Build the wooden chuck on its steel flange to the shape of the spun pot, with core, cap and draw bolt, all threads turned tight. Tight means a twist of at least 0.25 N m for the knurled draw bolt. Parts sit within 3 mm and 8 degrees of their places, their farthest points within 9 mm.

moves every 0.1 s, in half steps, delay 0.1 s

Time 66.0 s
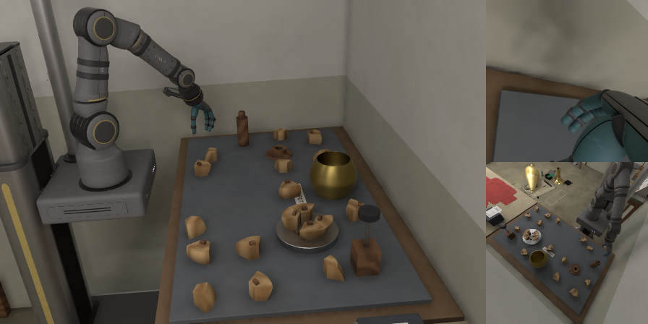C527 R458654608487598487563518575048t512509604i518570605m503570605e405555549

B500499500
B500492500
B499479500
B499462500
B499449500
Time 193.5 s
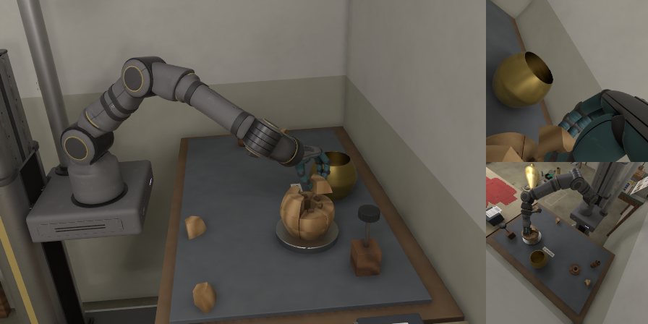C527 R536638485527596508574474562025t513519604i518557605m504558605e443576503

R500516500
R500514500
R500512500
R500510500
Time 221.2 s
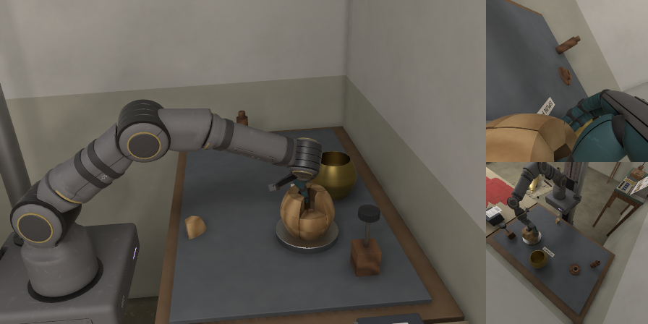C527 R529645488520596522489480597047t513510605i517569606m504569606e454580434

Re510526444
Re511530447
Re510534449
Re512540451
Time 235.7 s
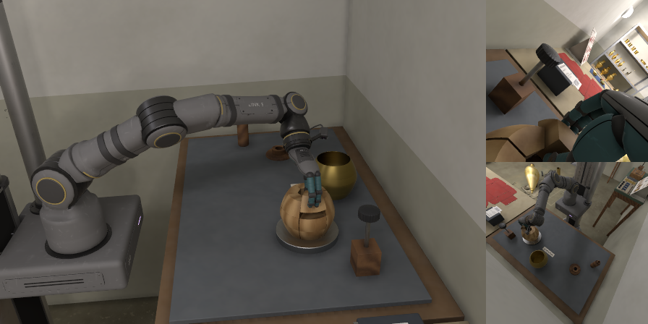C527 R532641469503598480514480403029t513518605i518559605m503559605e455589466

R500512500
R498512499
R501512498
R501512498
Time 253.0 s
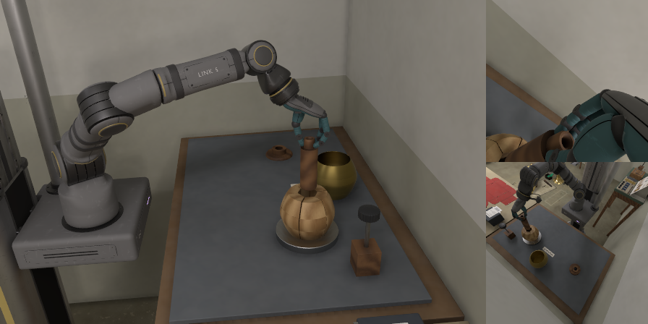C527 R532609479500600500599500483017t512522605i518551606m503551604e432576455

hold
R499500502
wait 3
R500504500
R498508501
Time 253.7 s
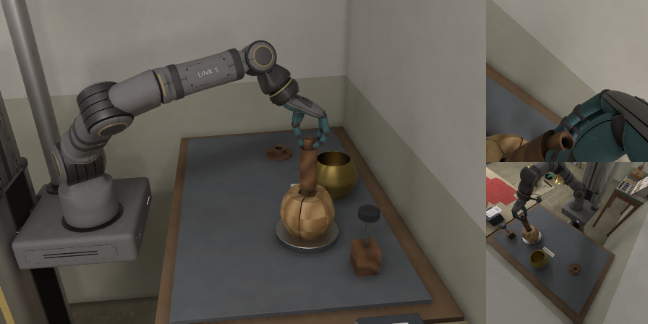C527 R532609479500600500599500483017t512522605i518551606m503551604e432576456

R498512501
R498512499
R500512500
R500512500
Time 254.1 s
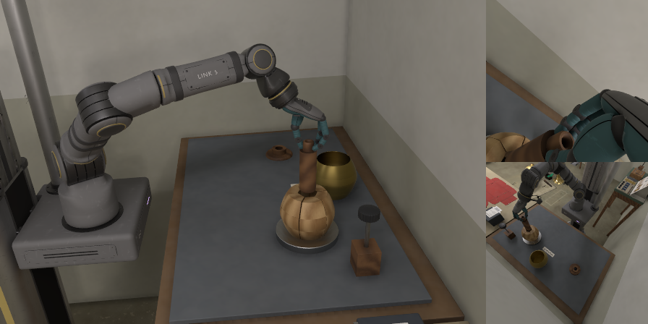C527 R531611479500600500599500483017t512522605i518551606m503551604e432576455

R500512500
R500510500
R501510498
R500508500
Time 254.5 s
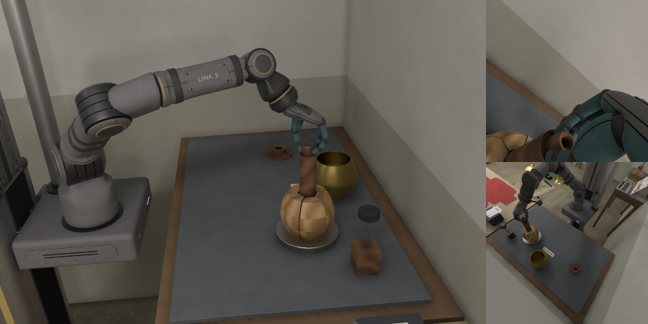C527 R531614479500600500599500483017t512522605i518551606m503551604e431576455

R500506500
hold
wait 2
R501506498
R501512498502500501500e502510492
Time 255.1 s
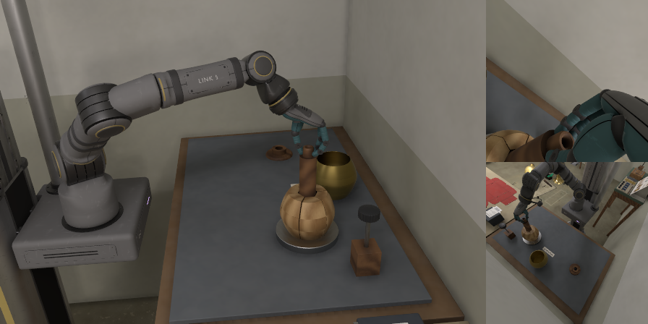C527 R531615479500600500599500483017t512522605i518551606m503551604e431577455

R501522498504500501500
R501528498506500502500
R501528498
R499526498
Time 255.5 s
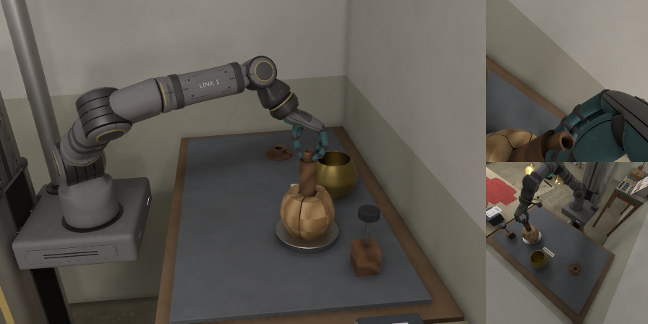C527 R531618479500600502599500483017t512522605i518551606m503551604e432578453

R501530498
R500542500
R500554500
R500560500e505514489
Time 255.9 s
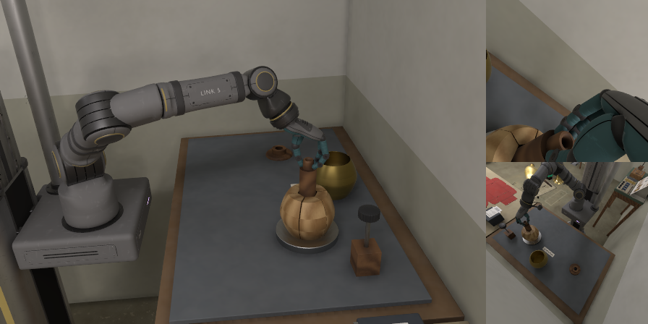C527 R531623479500600503599501483017t512522605i518551606m503551604e432579452

R500560500i499491497m501495498e505516489
R500554500e507516491
R500542500
R500530500
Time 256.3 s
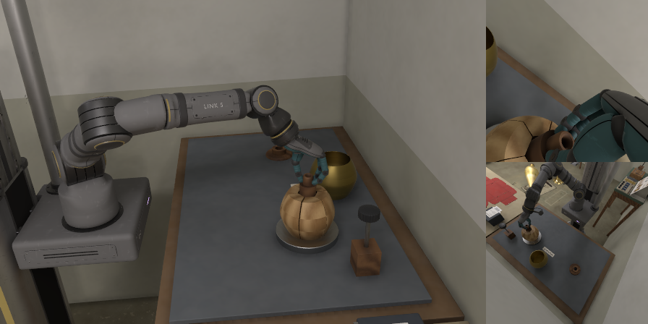C527 R531632479500600503599501483017t512522605i518551606m503551604e432582450

R500518500
R500514500
R500510500
R500508500
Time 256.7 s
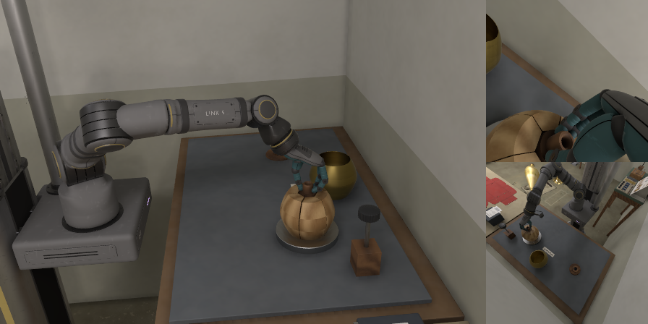C527 R531638479500600503599501483017t513522605i518551606m504551604e433583450

R500506500
hold
R501504498
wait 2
Rt501508498i500496499m500498499
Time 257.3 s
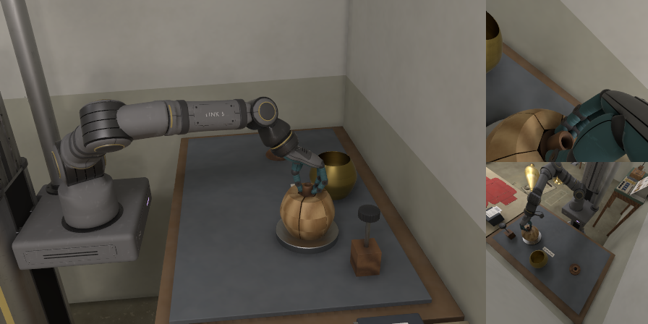C527 R531639479500600503599501483017t513522605i518551606m504551604e433583450

R501502498t499500500i500499500m500499500
Rt500499500i500501500m500501500
Rt500499500i500502500m500502500
Rt500499500i500503500m500503500
R500500500t500498500i500504500m500503500
R500496500t500492499i500514499m500509500
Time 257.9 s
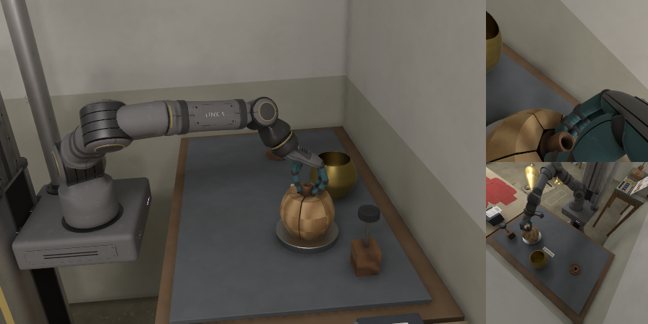C527 R531639479500600503599501483021t512519605i518552606m504553605e433583450

R500486500i499516499m500510500
R500470500t500495500
R501458502t501500500i500502500m500503500
R500458515t500496500i500502500m500506500
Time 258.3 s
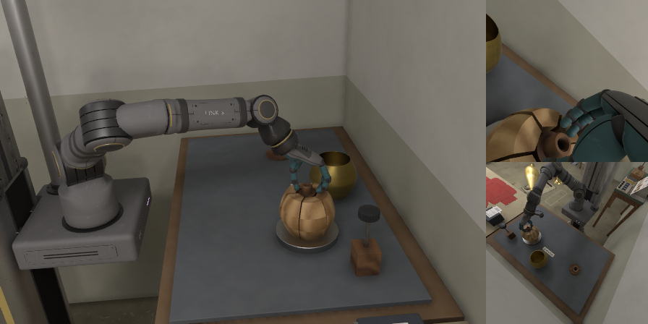C527 R531638479500600503599501483038t512513604i517565605m504562605e432582450

R498468530499498502500t500491500i501507501m500511501
R495482555500496500500t500489500i500510500m500512500e510492515
R494492573498496499500m500508500e515492521
R490498599500494500500m500504500e522490531
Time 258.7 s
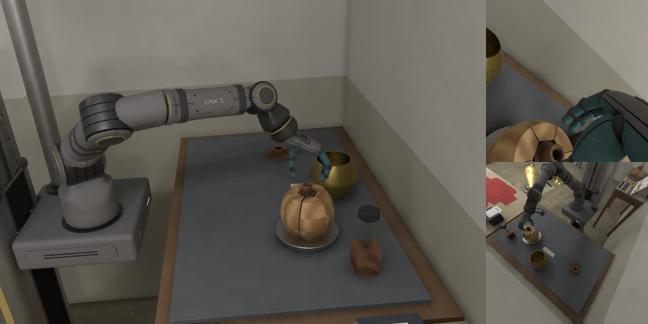C527 R531631483499600503599501484054t512506604i518573605m504573605e433580453

R489500618500494500500i500501500e527486543
R488500630500492500500e533488551
R487500632498492499500e537490554
R487500634498492499500e537494558
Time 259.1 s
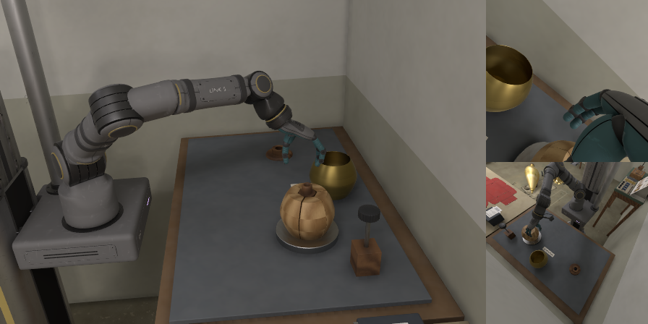C527 R529631501499600502599501488062t513502604i518576605m503577605e437578459

R487498634500492500500e538498563
R487498634500492500500e539504567
R487498634500492500500e540508572
R487500634500492500500e538512577
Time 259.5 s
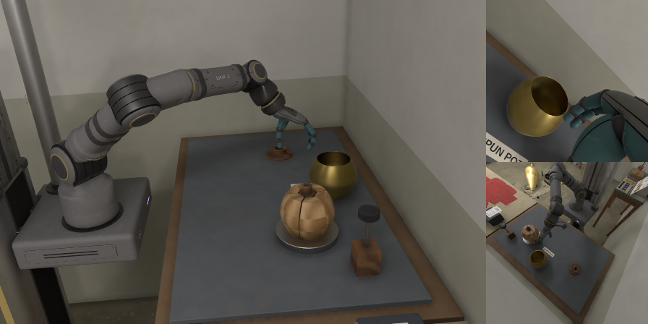C527 R527631524499600501600501492062t513502604i518576605m503577605e444577469

R487502634500492500500e537516583
R487508634500492500500e536522587
R487518634501492498500e532526590
R488534630501492498500e530534592
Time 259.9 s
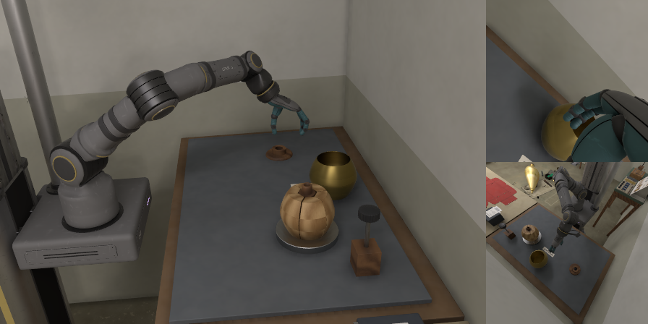C527 R525631544499600501600501496062t513502604i518576605m503577605e450580483

R487550625501492498500e528544593
R489564618500494500500e524552592
R489576611500494500500e518558590
R490586599501494498500e513558587
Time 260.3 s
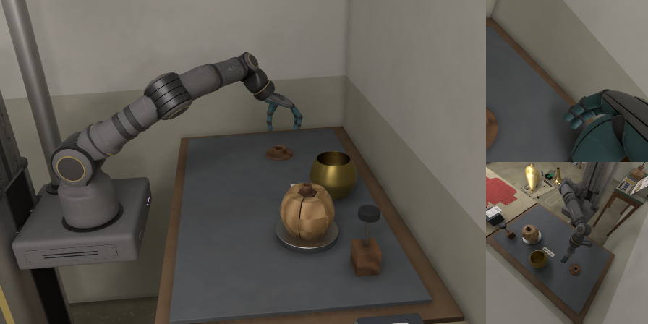C527 R523637566499600500600501501062t513502604i518576605m503577605e455587499

R491590589501494498500e507562579
R493582569e503556563
R494570550
R496550528501498498500
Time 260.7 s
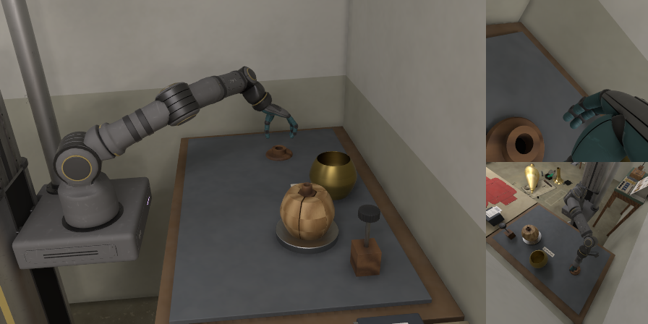C527 R522653585499600500600501504062t513502604i518576605m503577605e457597513

R498532514
hold
R501504498
hold
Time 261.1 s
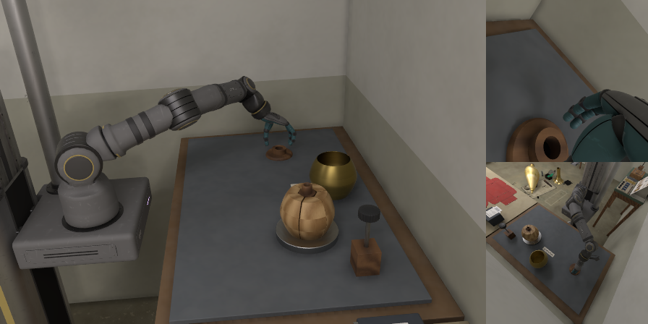C527 R521660589500600500600500505062t513502604i518576605m503577605e457601517

hold
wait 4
R501498496
hold
hold
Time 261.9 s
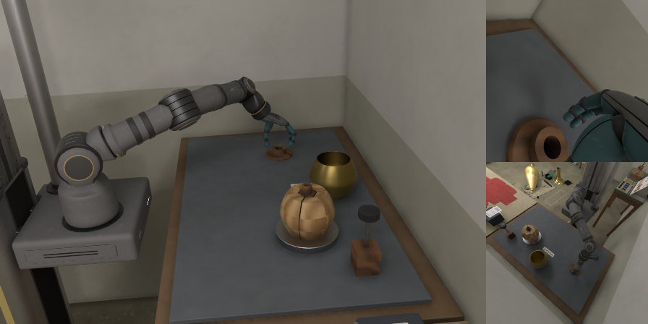C527 R521661589500600500600500505062t513502604i518576605m503577605e457601517

hold
R499506498
R499512498
R499518498
R501520498
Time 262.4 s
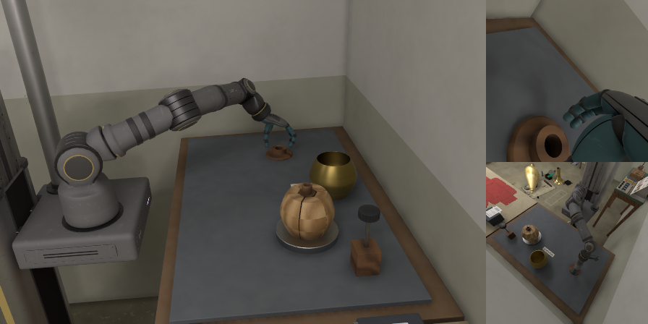C527 R521662588500600500600500505062t513502604i518576605m503577605e457602516

R501518498
R501516498t500504500i500496500m500497500
R499510498t500506500i500494500m500495500
R498508499t500506500i500494500m500495500
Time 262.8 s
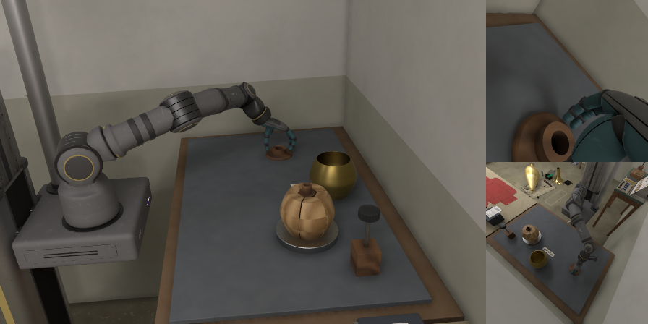C527 R521665588500600500600500505059t513503604i518574605m503575605e457603517

Rt500505500i500494500m500495500
Rt500505500i500495500m500495500
R501498498t500505500i500495500m500495500
Rt500505500i500495500m500495500
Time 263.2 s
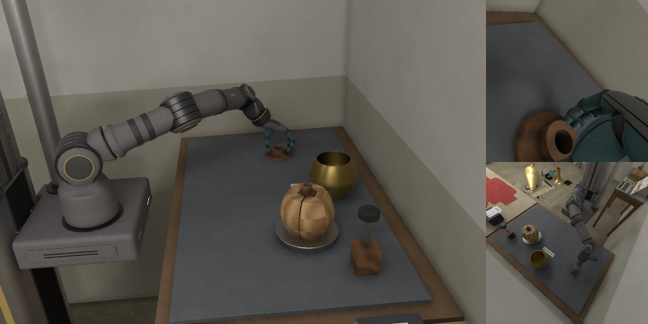C527 R521666589500600500600500505046t513510604i517568605m504569605e457603517

Rt500504500i500495500m500495500
Rt500499500i500501500m500495500
Rt500501500i500499500m500499500
Rt500509499i500495499m500499499
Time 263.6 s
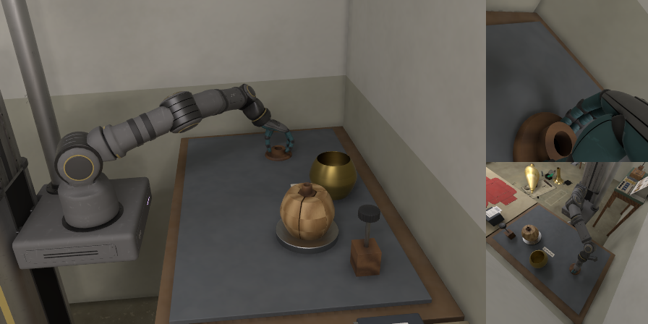C527 R521666588500600500600500505042t513511604i518565605m504565606e457603517

Rt501517498i500490499m500497499
Rt501521496i500488498m500494498
hold
Rt501519496i499486497m500492498
hold
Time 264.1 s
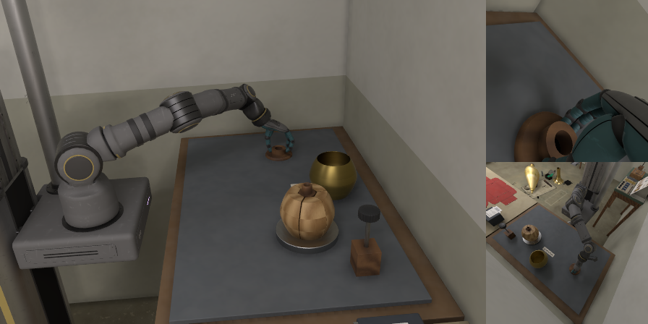C527 R521666588500600500600500505039t513514604i518564605m503565605e457603517

hold
R501492498
R501482498
R500462492
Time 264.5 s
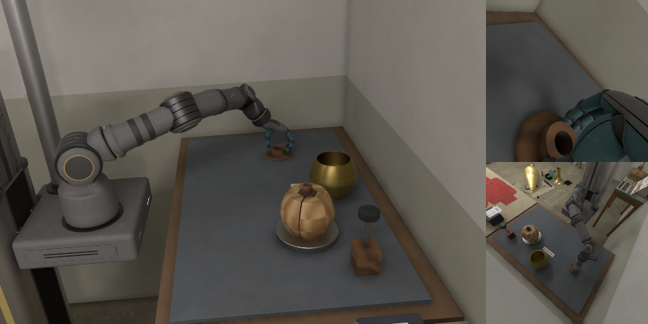C527 R521666588500600500600500505039t513513604i518564605m503565605e457603517

R501444484
R504424466499502502500e499462466
R506408450e499454452
R508400427499504502500
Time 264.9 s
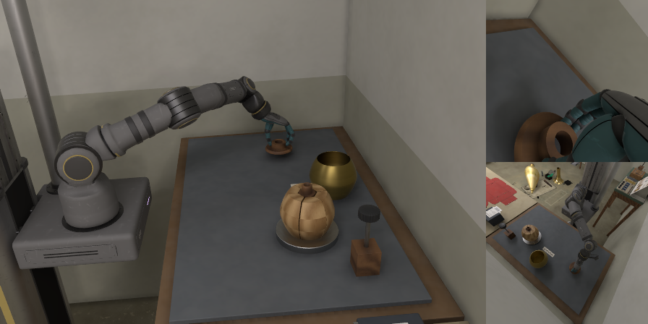C527 R521658586500600500600500505039t513513604i517564605m503565605e457599514

R508398413500506500500
R509404403500506500500
R509410396500506500500
R510420391500506500500e478450417
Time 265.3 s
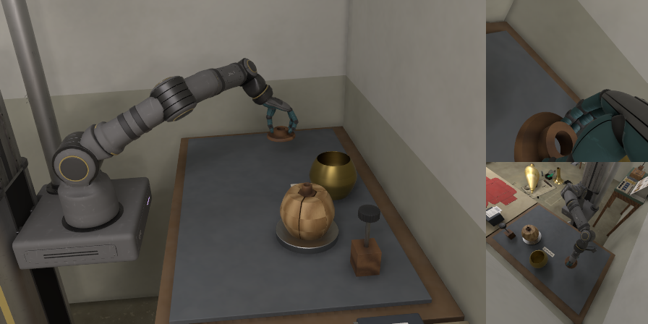C527 R523641573500600500600500502039t513513604i517564605m503565605e456589503

R511430382500508500500e474456416
R512446377499508502500e472464415
R512460370499508502500e468468416
R513478368499508502500e465476417
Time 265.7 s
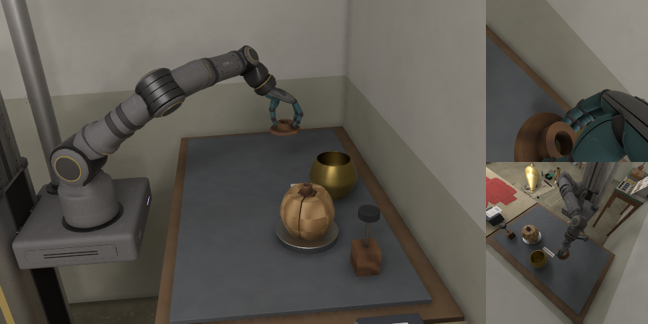C527 R524629554500600500600500498039t513513604i517564605m503565605e451580488

R513488366498508499500e463482419
R513496368498508499500e463486425
R513498368498508499500e462490429
R513500368500508500500e461494433
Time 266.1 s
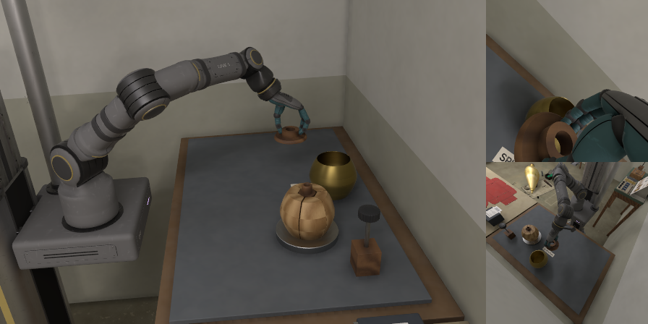C527 R526626532500600500600500494039t513513604i517564605m503565605e445577474

R511500366499508502500e462500437
R511500366499508502500e463502442
R513500368499508502500e464506444
R511500372500508500500e467508449
